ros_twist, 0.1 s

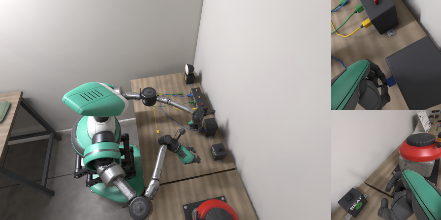R 566 -250 175, 69 19 -70, 26 -97 0, 7, tips 18 31 106, 18 63 108, 6 44 74, -10 40 66, -22 39 60. L 662 -43 35, 14 -49 -86, 7 -86 50, 0, tips 15 -40 104, 19 -55 108, 6 -45 63, -10 -43 56, -22 -42 51. Base. Camera 312 -621 1185, 11 57 -81, 98 -20 0

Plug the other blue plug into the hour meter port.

right_twist: {linear: {x: 0.000, y: 0.000, z: 0.000}, angular: {x: 0.00, y: 0.00, z: 0.00}}
right_gripper: {position: 0.007}
right_thumb: {thumb_x: 0.000, thumb_y: 0.000, thumb_z: 0.000}
right_index: {index_x: 0.000, index_y: 0.000, index_z: 0.000}
right_middle: {middle_x: 0.000, middle_y: 0.000, middle_z: 0.000}
right_ring: {ring_x: 0.000, ring_y: 0.000, ring_z: 0.000}
right_little: {little_x: 0.000, little_y: 0.000, little_z: 0.000}
left_twist: {linear: {x: 0.008, y: -0.001, z: 0.003}, angular: {x: 0.00, y: 0.00, z: 0.00}}
left_gripper: {position: 0.000}
left_thumb: {thumb_x: 0.000, thumb_y: 0.000, thumb_z: 0.000}
left_index: {index_x: 0.000, index_y: 0.000, index_z: 0.000}
left_middle: {middle_x: 0.000, middle_y: 0.000, middle_z: 0.000}
left_ring: {ring_x: 0.000, ring_y: 0.000, ring_z: 0.000}
left_little: {little_x: 0.000, little_y: 0.000, little_z: 0.000}
cmd_vel: {linear: {x: 0.000, y: 0.000}, angular: {z: 0.00}}
